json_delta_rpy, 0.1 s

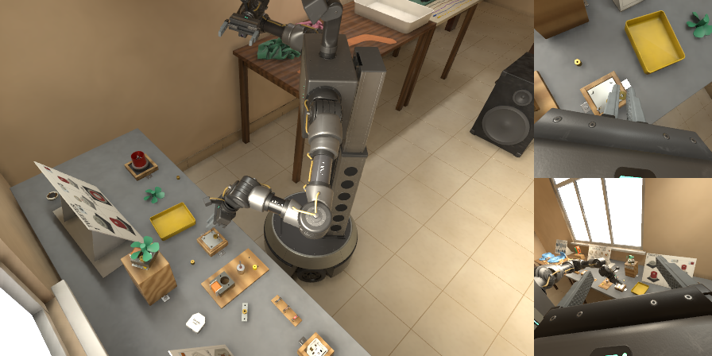R 395 -20 570, 27 96 -7, 96 -25 14, 110. L 476 486 91, 57 2 -82, 3 -100 0, 13. Base. Camera 260 1286 1216, 1 -68 -73, -100 -2 1

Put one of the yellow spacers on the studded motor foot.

{"left": {"position": {"x": 0.1, "y": 0.0, "z": -8.2}, "grip": 0.00}}
